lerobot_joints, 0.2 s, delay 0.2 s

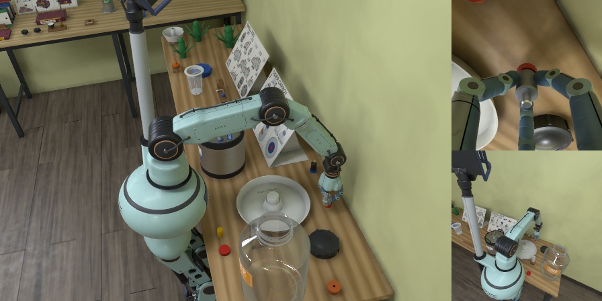R joints 6 67 72 1 36 65, 596 -60 63, 1 0 -100, 33 -94 0, 20, tips 0 -18 147, 15 9 147, -17 9 146. Torso joints 318. Base. Camera 15 -1169 1460, 11 73 -67, 98 -21 -6
{"j1.pos": 5.6, "j2.pos": 67.1, "j3.pos": 71.9, "j4.pos": 0.6, "j5.pos": 36.1, "j6.pos": 64.5, "grip.pos": 14, "thumb_x.pos": 0.0, "thumb_y.pos": -17.7, "thumb_z.pos": 146.6, "index_x.pos": 15.5, "index_y.pos": 9.0, "index_z.pos": 146.7, "middle_x.pos": -16.7, "middle_y.pos": 9.3, "middle_z.pos": 146.5, "t1.pos": 317.6, "forward.pos": 0.0, "left.pos": 0.0, "turn_left.pos": 0.0}

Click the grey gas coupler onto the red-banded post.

{"j1.pos": 1.0, "j2.pos": 53.7, "j3.pos": 88.1, "j4.pos": 0.5, "j5.pos": 33.4, "j6.pos": 60.8, "grip.pos": 4, "thumb_x.pos": 0.0, "thumb_y.pos": -5.2, "thumb_z.pos": 140.6, "index_x.pos": -0.6, "index_y.pos": -0.5, "index_z.pos": 138.2, "middle_x.pos": -0.7, "middle_y.pos": 0.8, "middle_z.pos": 138.0, "t1.pos": 317.6, "forward.pos": 0.0, "left.pos": 0.0, "turn_left.pos": 0.0}
